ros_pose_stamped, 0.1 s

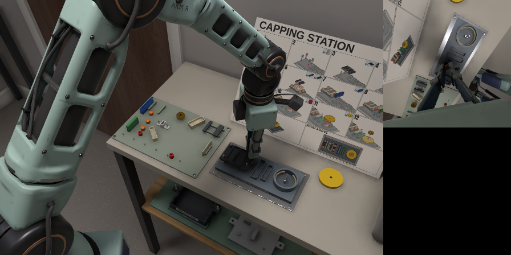R 348 -391 69, 1 0 -100, -100 -9 -1, 12. Base. Camera -205 -255 775, 67 1 -74, -5 -100 -6
pose: {position: {x: 0.3477, y: -0.3907, z: 0.0690}, orientation: {x: -0.738, y: 0.675, z: -0.002, w: 0.004}}
gripper: {position: 0.0119}
base: {forward: 0.0000, left: 0.0000, turn_left: 0.000}

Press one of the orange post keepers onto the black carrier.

pose: {position: {x: 0.3481, y: -0.3903, z: 0.0691}, orientation: {x: -0.738, y: 0.675, z: -0.002, w: 0.004}}
gripper: {position: 0.0072}
base: {forward: 0.0001, left: 0.0000, turn_left: 0.000}
